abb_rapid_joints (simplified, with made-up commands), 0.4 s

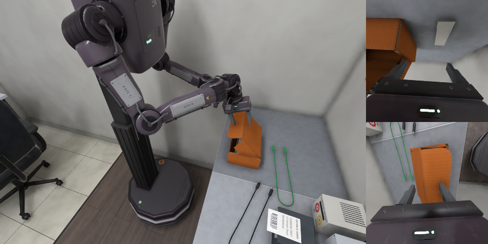R joints 21 4 -47 87 -13 -83 -31, 505 40 183, 37 0 -93, -93 -2 -37, 62. L joints -17 7 -3 92 -4 -19 6, 514 218 100, 81 -9 -58, 11 99 -1, 104. Torso joints 945. Base. Camera 492 -628 753, -29 69 -66, 94 34 -5
T_ROB_R: MoveAbsJ [20.5,3.7,-46.8,87.0,-12.8,-83.1,-31.3], v10, fine, tool0;
T_ROB_R: g_MoveTo 62.1;
T_ROB_L: MoveAbsJ [-17.0,7.1,-3.2,92.2,-4.5,-19.5,6.0], v10, fine, tool0;
T_ROB_L: g_MoveTo 104.1;
Set_torso [945.0];
Set_base [0.0,0.0,0.0];

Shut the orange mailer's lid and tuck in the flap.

T_ROB_R: MoveAbsJ [20.6,3.7,-46.9,86.8,-12.8,-82.9,-31.3], v10, fine, tool0;
T_ROB_R: g_MoveTo 62.3;
T_ROB_L: MoveAbsJ [-16.4,7.1,-3.6,91.2,-4.3,-19.2,5.4], v10, fine, tool0;
Set_base [-0.1,0.1,0.0];
